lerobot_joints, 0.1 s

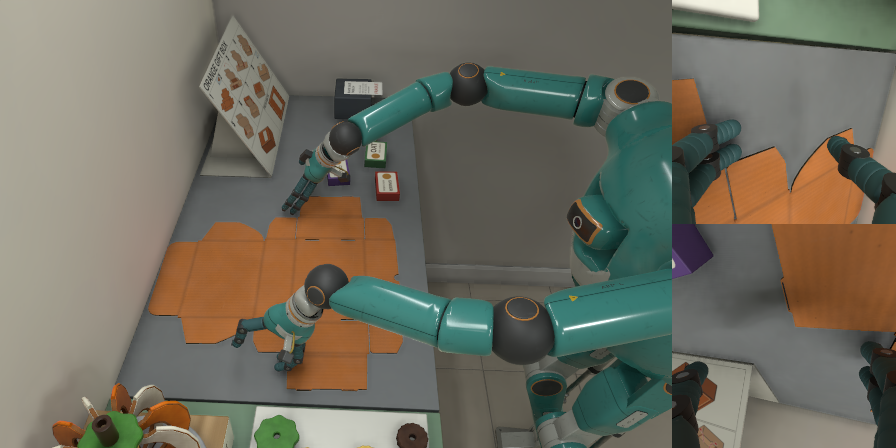R joints 96 44 -91 55 65 -59 -42, 742 -300 42, 52 -31 -80, 14 95 -28, 126, tips 0 -75 146, 12 73 147, -12 74 147. L joints 92 38 -78 46 -104 52 30, 761 197 38, 54 -4 -84, 84 -5 54, 74, tips 0 46 146, 12 -44 146, -12 -44 146. Torso joints 461. Base. Camera 595 808 920, 3 -74 -67, -100 -4 0
{"right_j1.pos": 95.9, "right_j2.pos": 44.1, "right_j3.pos": -91.3, "right_j4.pos": 54.5, "right_j5.pos": 64.7, "right_j6.pos": -59.2, "right_j7.pos": -42.2, "right_grip.pos": 100, "right_thumb_x.pos": 0.0, "right_thumb_y.pos": -74.9, "right_thumb_z.pos": 145.6, "right_index_x.pos": 11.5, "right_index_y.pos": 72.8, "right_index_z.pos": 147.0, "right_middle_x.pos": -11.5, "right_middle_y.pos": 73.7, "right_middle_z.pos": 146.7, "left_j1.pos": 92.4, "left_j2.pos": 37.9, "left_j3.pos": -77.7, "left_j4.pos": 46.1, "left_j5.pos": -103.6, "left_j6.pos": 51.8, "left_j7.pos": 30.3, "left_grip.pos": 58, "left_thumb_x.pos": 0.0, "left_thumb_y.pos": 46.3, "left_thumb_z.pos": 145.7, "left_index_x.pos": 11.5, "left_index_y.pos": -44.2, "left_index_z.pos": 146.3, "left_middle_x.pos": -11.5, "left_middle_y.pos": -44.5, "left_middle_z.pos": 146.4, "t1.pos": 461.2, "forward.pos": 0.0, "left.pos": 0.0, "turn_left.pos": 0.0}

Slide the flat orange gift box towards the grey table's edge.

{"right_j1.pos": 96.2, "right_j2.pos": 44.8, "right_j3.pos": -91.5, "right_j4.pos": 57.9, "right_j5.pos": 63.9, "right_j6.pos": -60.9, "right_j7.pos": -39.4, "right_grip.pos": 100, "right_thumb_x.pos": 0.0, "right_thumb_y.pos": -74.9, "right_thumb_z.pos": 145.6, "right_index_x.pos": 11.5, "right_index_y.pos": 74.8, "right_index_z.pos": 146.0, "right_middle_x.pos": -11.5, "right_middle_y.pos": 73.6, "right_middle_z.pos": 146.8, "left_j1.pos": 92.3, "left_j2.pos": 39.1, "left_j3.pos": -78.1, "left_j4.pos": 49.1, "left_j5.pos": -104.3, "left_j6.pos": 52.4, "left_j7.pos": 32.4, "left_grip.pos": 59, "left_thumb_x.pos": 0.0, "left_thumb_y.pos": 46.2, "left_thumb_z.pos": 145.6, "left_index_x.pos": 11.5, "left_index_y.pos": -45.4, "left_index_z.pos": 146.4, "left_middle_x.pos": -11.5, "left_middle_y.pos": -45.3, "left_middle_z.pos": 146.4, "t1.pos": 460.8, "forward.pos": -0.1, "left.pos": 0.0, "turn_left.pos": 0.0}
